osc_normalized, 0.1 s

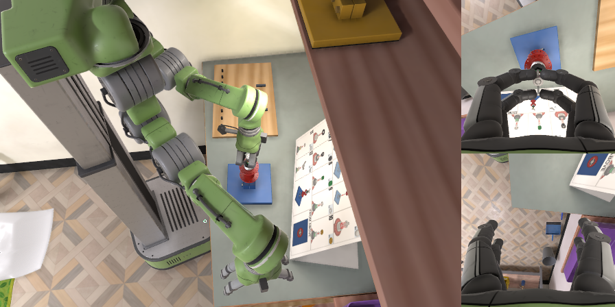R 192 -622 262, 0 0 -100, 98 -18 0, 126, tips 18 -74 147, 18 74 147, -18 74 147, -18 -74 147. L 325 -280 188, 0 0 -100, 61 79 0, 3, tips 19 10 130, 18 -10 130, -18 -9 130, -18 10 131. Base. Camera 110 -768 1062, 16 51 -85, 92 -38 -5

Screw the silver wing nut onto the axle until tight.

[0.000, 0.000, 0.000, 0.000, 0.000, 0.000, -1.00, 0.000, 0.000, 0.000, 0.000, 0.000, 0.000, 0.000, 0.000, 0.000, 0.000, 0.000, 0.000, -0.001, -0.002, 0.022, 0.000, 0.001, 0.100, 0.90, 0.000, 0.000, 0.000, 0.000, 0.000, 0.000, 0.000, 0.000, 0.000, 0.000, 0.000, 0.000, 0.000, 0.000, 0.000]
